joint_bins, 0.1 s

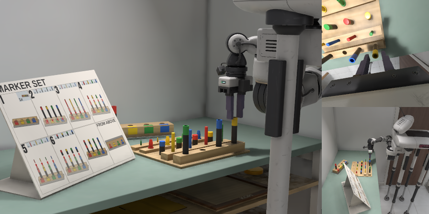R joints 98 99 -68 142 -67 97 -133, 490 -118 125, -1 1 -100, -1 -100 -1, 34. Torso joints 566. Base. Camera -597 1136 429, 74 -65 -17, -66 -76 1

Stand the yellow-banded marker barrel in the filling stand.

128 127 124 130 124 126 129 79 128 128 128 128
